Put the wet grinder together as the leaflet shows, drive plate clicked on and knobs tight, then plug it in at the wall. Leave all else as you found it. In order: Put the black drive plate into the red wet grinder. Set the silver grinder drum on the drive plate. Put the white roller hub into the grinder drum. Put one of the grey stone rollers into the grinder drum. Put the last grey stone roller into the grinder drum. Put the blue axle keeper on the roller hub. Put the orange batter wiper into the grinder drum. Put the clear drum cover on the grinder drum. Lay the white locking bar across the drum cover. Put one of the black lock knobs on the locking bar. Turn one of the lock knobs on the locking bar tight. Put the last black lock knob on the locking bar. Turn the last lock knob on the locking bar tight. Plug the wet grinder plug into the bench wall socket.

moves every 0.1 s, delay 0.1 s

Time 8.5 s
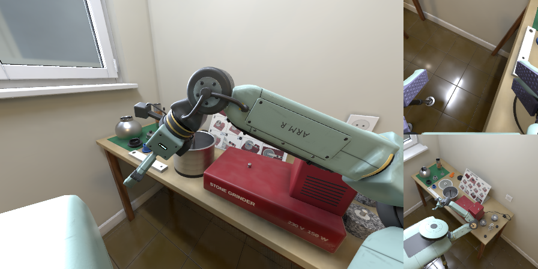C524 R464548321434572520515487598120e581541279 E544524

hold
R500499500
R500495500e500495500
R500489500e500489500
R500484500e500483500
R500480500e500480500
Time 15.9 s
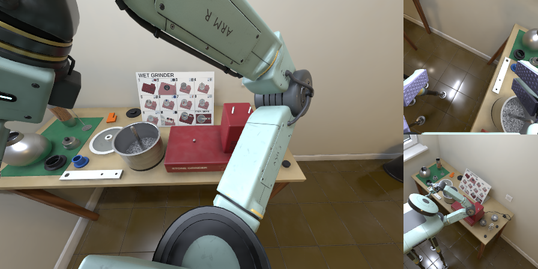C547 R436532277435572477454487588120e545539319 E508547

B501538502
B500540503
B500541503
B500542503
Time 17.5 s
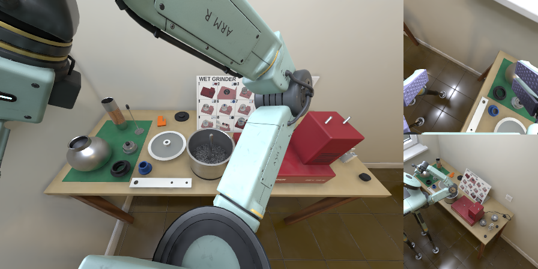C547 R436532277435572477454487588120e543539320 E508547

B501542503
B501542503
B501540502
B500538502
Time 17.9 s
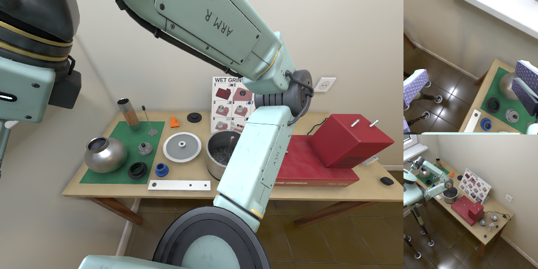C547 R436532277435572477454487588120e543539320 E508547

B500537502
B500535503
B500534502
B501532502
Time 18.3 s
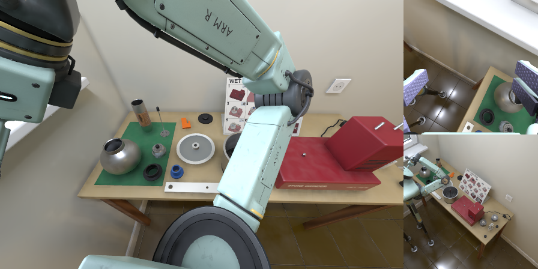C547 R436532277435572477454487588120e543539320 E508547

B501529502
B500528502
B500525501
B500522501
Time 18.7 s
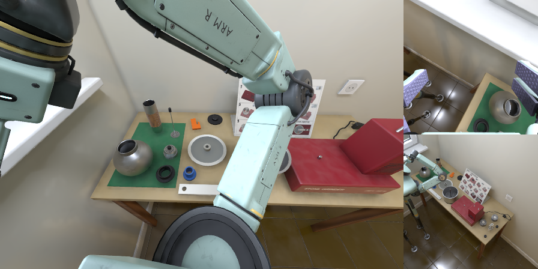C547 R436532277435572477454487588120e544539320 E508547

B500520502
B500518502
B501516501
B501513500
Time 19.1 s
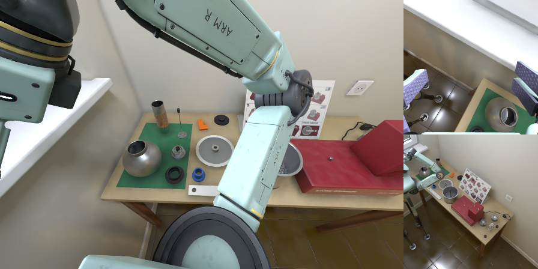C547 R436532277435572477454487588120e545539320 E508547

B500510500
B500507501
B500505501
hold
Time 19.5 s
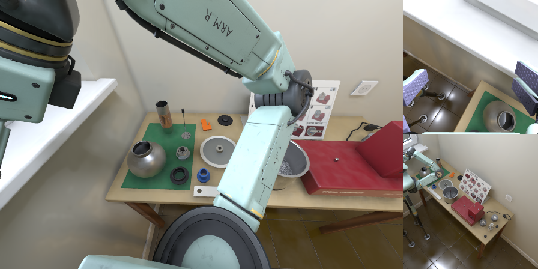C547 R436532277435572477454487588120e545539320 E508547

hold
hold
R510500513500501498460
R520500528500503497460
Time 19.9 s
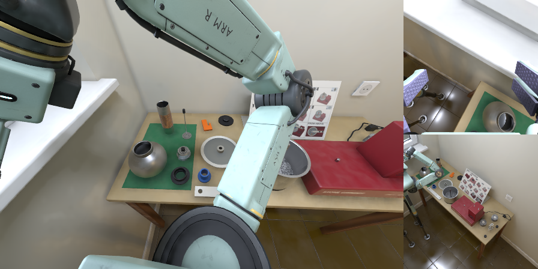C547 R437532278435573477454487588120e546540319 E508547

R527500537500504496460
R530500540500505495460
R532501542500505494460
R531501542500504494462
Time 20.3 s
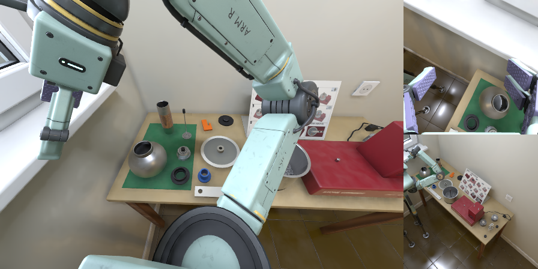C547 R447532292438576480459489591098e552545318 E508547

R531501543500505494500
R532501543500505494500
R532500542500505494500
R532500543501505494500e512496488
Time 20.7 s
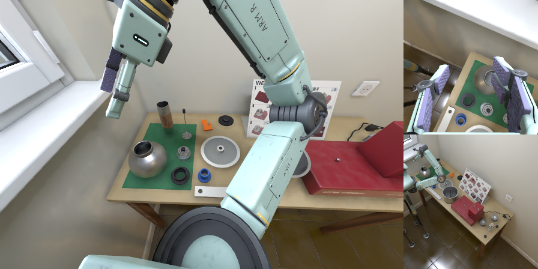C547 R463532313443581484465494593060e558550315 E508547

R531501542501505494500e515488481
R531500542501505494500e514482478
R531500543500505495500e508484484
R531500542500505495500
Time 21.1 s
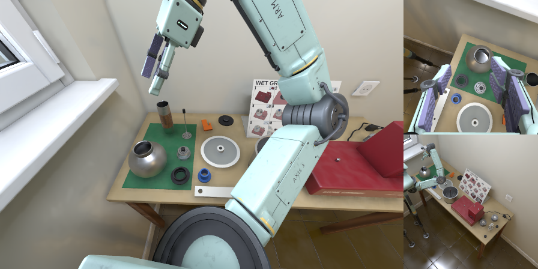C547 R477532331449585488471496596060e563545308 E508547

R530501540501505494500e500488493
R529501539501505494500e499483491
R531502541501505494500e496485495
R531503542501505494500
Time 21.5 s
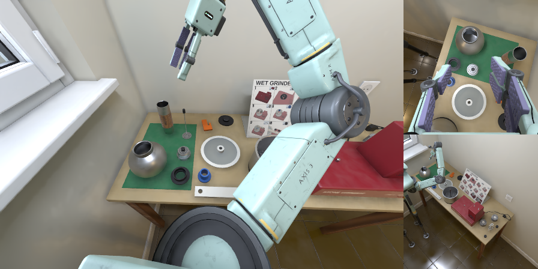C547 R488533346454588490477499597060e563541306 E508547

R531506543501505494500
R531508543501505494500e489487502
R531512543501506493500e489484500
R531515542501506493500e487486503
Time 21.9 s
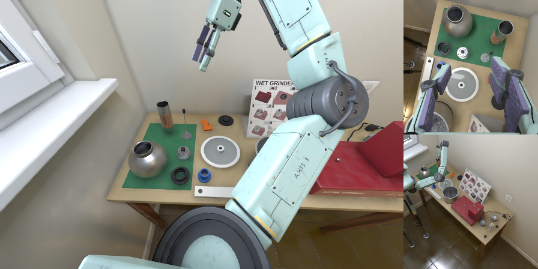C547 R504536367461592493485501599060e558535307 E508547

R530519541501506493500e487493507
R528523539501506493500e487499510
R526527536501506493500
R525531534501506493500
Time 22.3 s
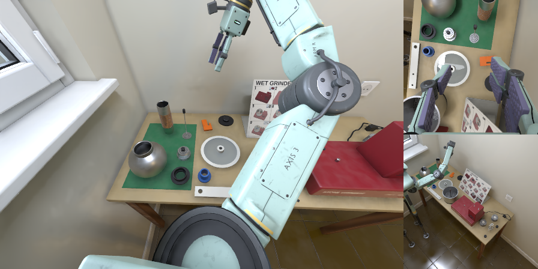C547 R516545384469595496493502600060e552534312 E508547

R523536532501506493500
R521541529501506493500
R517543525501506493500
R515545521501506493500
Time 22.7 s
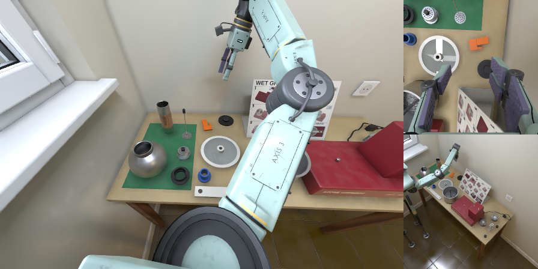C547 R526561396478598498502503600060e550540317 E508547

R513549518501505494500
R511549514500505494500
R510550512500505494500
R508550512501504495500
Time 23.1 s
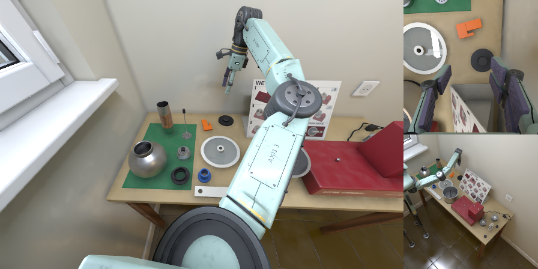C547 R532582404487599499510503599060e553549319 E508547

R509551512501505495500
R509551512500505495500
R509548512500504495500
R508545511501504495500
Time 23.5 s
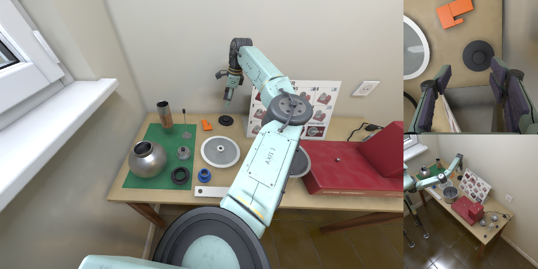C547 R535602408493600499516502599060e554557321 E508547

R507539509501504496500
R505529507500503497500
R503516504
hold
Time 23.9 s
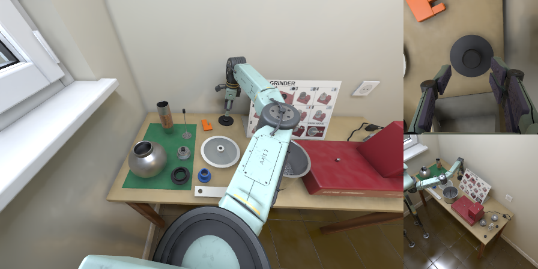C547 R538619412499600499522501598060e552564323 E508547

hold
hold
R499511500
R499521499
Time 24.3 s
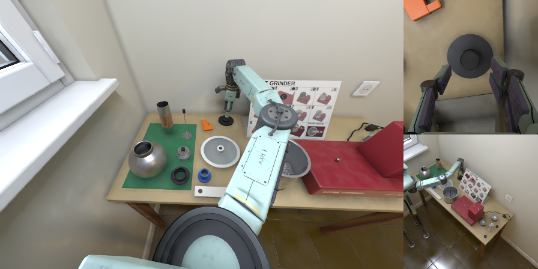C547 R538620413500600500522500598060e552565324 E508547

R500525499
R500521500
R500517500
R500511500
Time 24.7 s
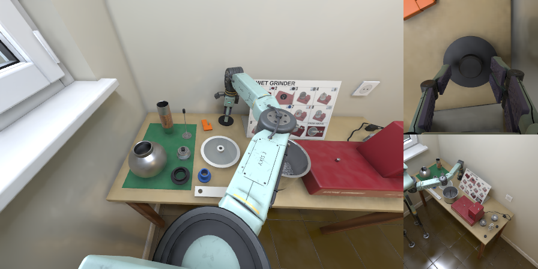C547 R538630412500600500522501598060e553570323 E508547

hold
R500501500
R499500500500500500467
hold
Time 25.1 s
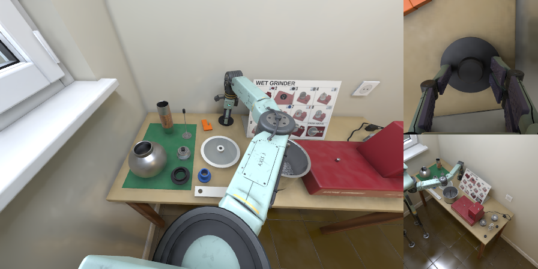C547 R538632412500600500522500598060e554571323 E508547

hold
hold
hold
hold
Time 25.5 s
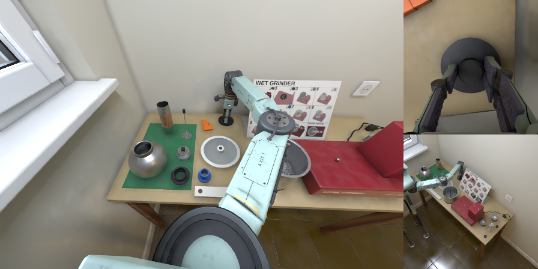C547 R538632412500600500522500598039e554571323 E508547

hold
hold
hold
hold
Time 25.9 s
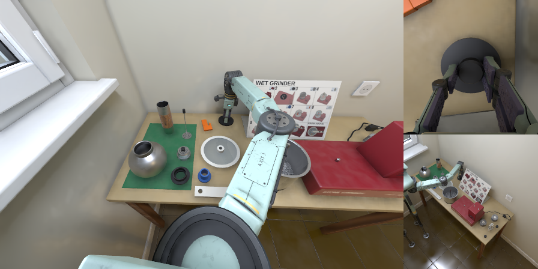C547 R538632412500600500522500598038e554571323 E508547

R500489500
R500477499
R499465494
R498459490
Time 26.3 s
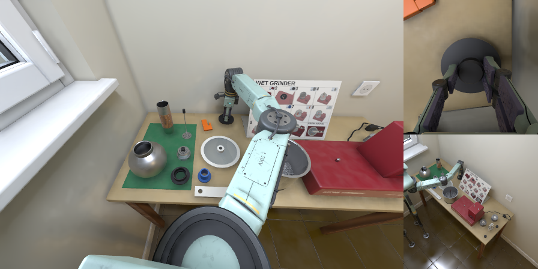C547 R538628412500600500522500598038e554568323 E508547

R498453486
R497451485
R496450484
R496449484
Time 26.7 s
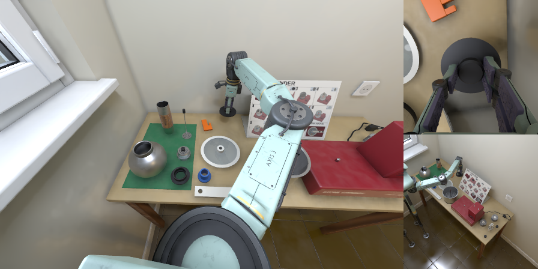C547 R537605406500600500522500598038e557555318 E508547

R497450484
R497449484
R496448484
R496450485
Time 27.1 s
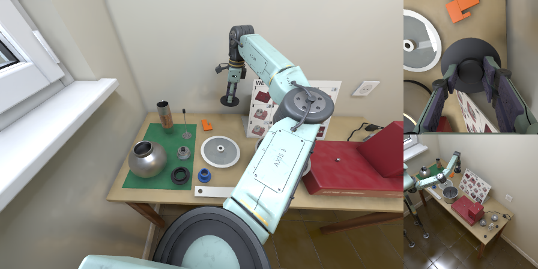C547 R535583399500600500522500598038e557544314 E508547

R497451485
R497453485
R498461487
R498470491
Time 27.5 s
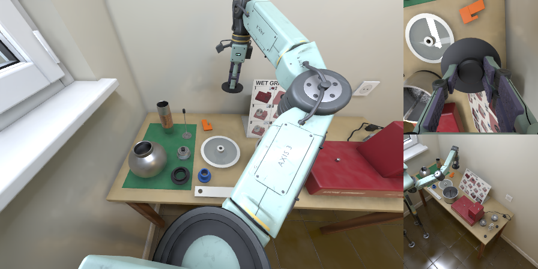C547 R534564393500600500522500598038e554536311 E508547

R499484495
hold
hold
hold
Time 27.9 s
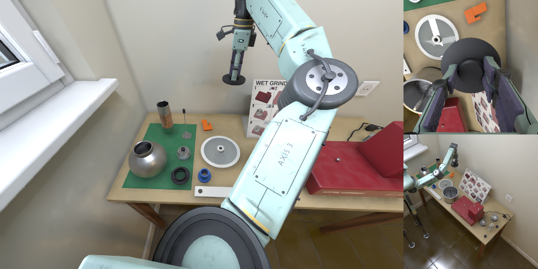C547 R534556390500600500522500598038e552533310 E508547

hold
B500499500
B499496499
R500500500 B499492498
B499488496
B498484496
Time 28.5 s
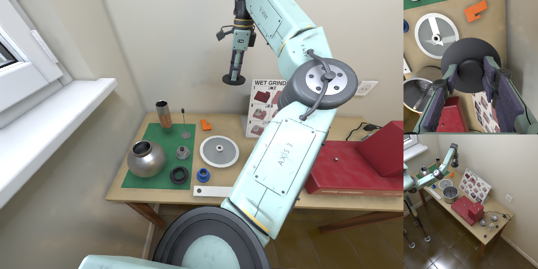C547 R533556390500600500522500598038e553533310 E508547

B498481495
B497479494
B497476493
B497473493
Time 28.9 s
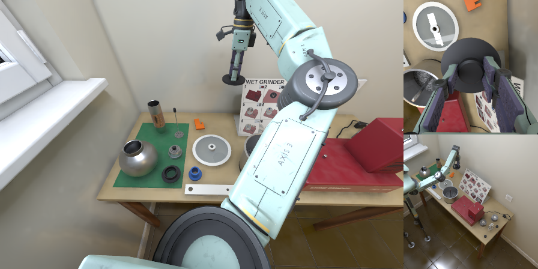C547 R533556390500600500522500598038e552533310 E508547

B497471492
B496468492
B495466491
B495463490
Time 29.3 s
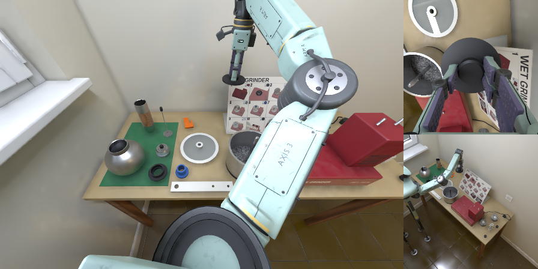C547 R534556390500600500522500598038e552533310 E508547

B495462489
B495461489
B495459489
B495458489
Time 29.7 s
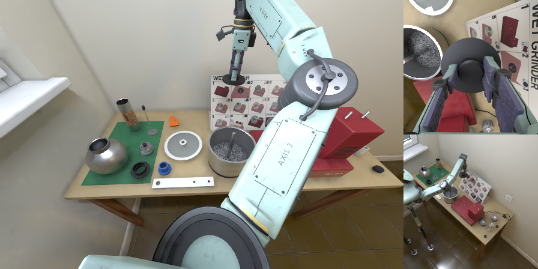C547 R533556390500600500522500598038e555533310 E508547

B494456488
B494456488
B494456488
B494455488
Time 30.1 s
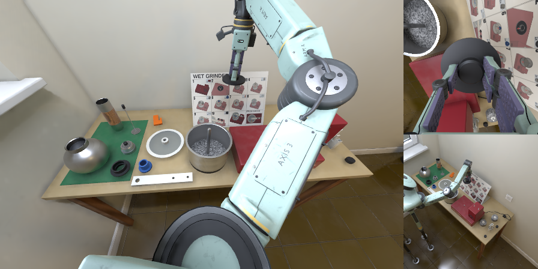C547 R533556390500600500522500598038e552533310 E508547

B494454488
B495455488
B495456488
B495458488
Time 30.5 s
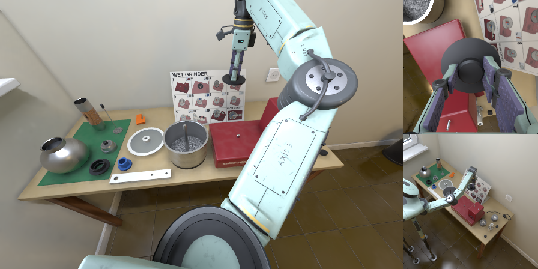C547 R533556390499600500522500598038e555533310 E508547

B494459489
B494460489
B495462490
B496463490
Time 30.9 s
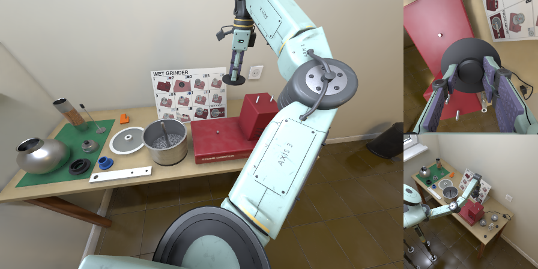C547 R533556390500600500522500598038e555533310 E508547

B496466491
B496467491
B496470492
B497473493
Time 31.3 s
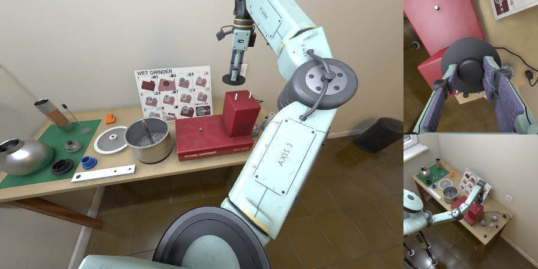C547 R533556390500600500522500598038e554533310 E508547

B497476494
B497479494
B498482495
B498485496
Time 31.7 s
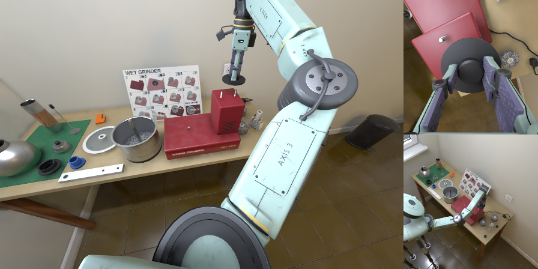C547 R533556390500600500522500598038e553533310 E508547

B499489497
B499492497
B499495498
hold
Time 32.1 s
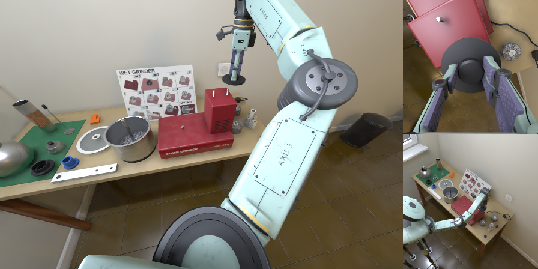C547 R533556390500600500522500598038e552533310 E508547

hold
hold
hold
hold
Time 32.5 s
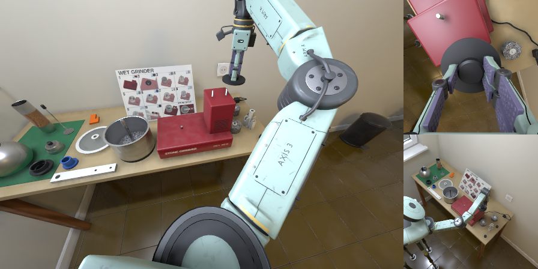C547 R533556390500600500522500598038e552533310 E508547

R485500496500498500500
R470500492500495500500
R459499489500493500500
R455499487500493500500
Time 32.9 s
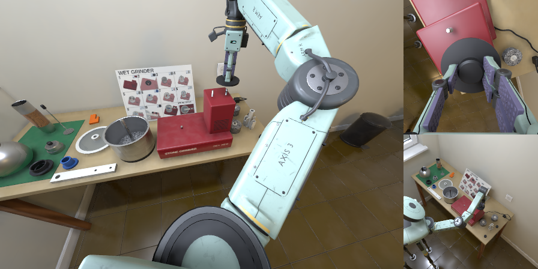C547 R522556387500600500516500599038e552532310 E508547

R457500488500493500500
R461500489500494501500
R465500490499495501500
R468502491499494501500
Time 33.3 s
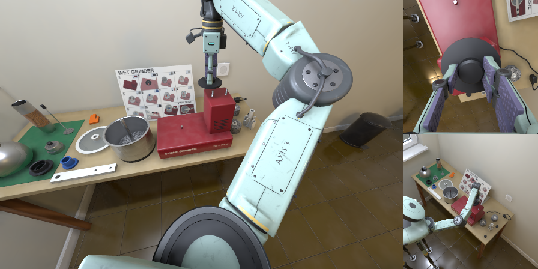C547 R506556383500600500507500600038e550531311 E508547

R464507490500493500500
R459514489500492500500
R461524490500491501500
R467533491500490501500
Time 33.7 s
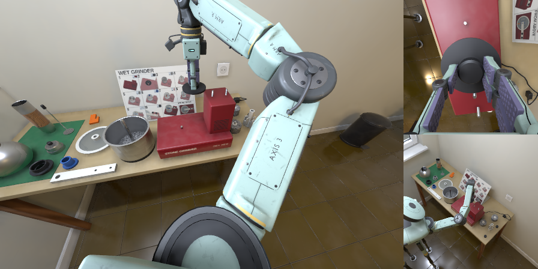C547 R488563378500600500494500600038e546533316 E508547

R475541493500491501500
R481545494500491501500
R486547496500492500500
R490548497500493500500
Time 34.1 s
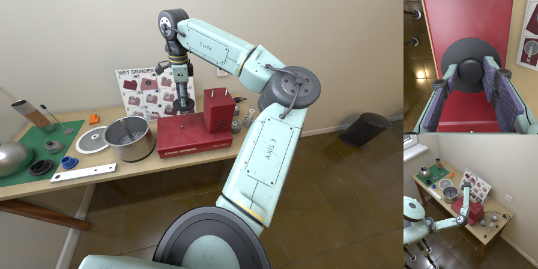C547 R480579375500600500482500598038e546539319 E508547

R492547498500493501500
R492545498500493501500
R493537498500494500500
R495528498500495500500
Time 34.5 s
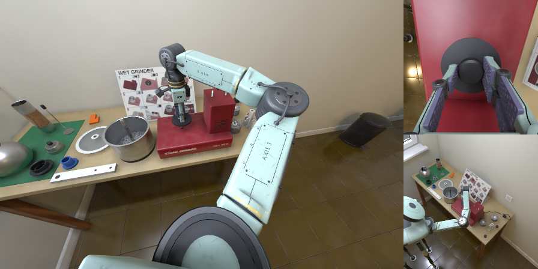C547 R475601374500600500471500596038e548550322 E508547

R497515499
hold
R500500500
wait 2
R501501500
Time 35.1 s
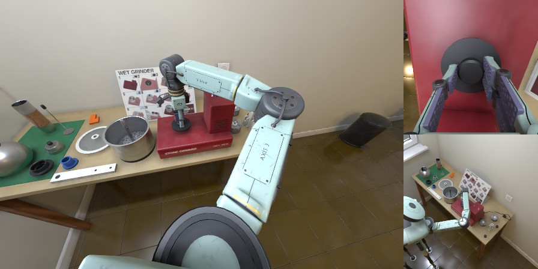C547 R475605374500600500469500595038e549553323 E508547

R501503500
R501505500
R500505500
R500504499
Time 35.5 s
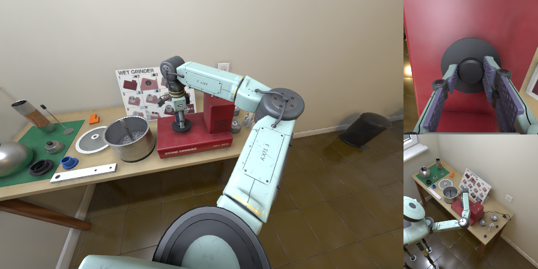C547 R475607374500600500469500595038e549553323 E508547

R500504499
R500504500
R500505500
R500505500
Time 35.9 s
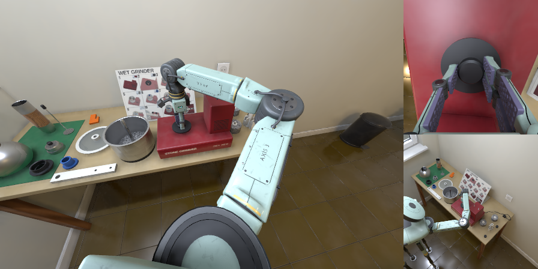C547 R475609374500600500469500595038e549554323 E508547

R500506500
R500508500
R500508500
R500507500
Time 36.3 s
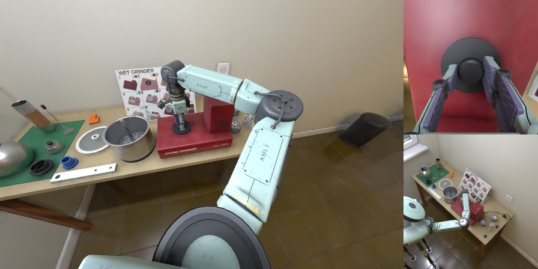C547 R475610374500600500469500595038e549555323 E508547

R500509500
R500511500
R501512500
R501513500
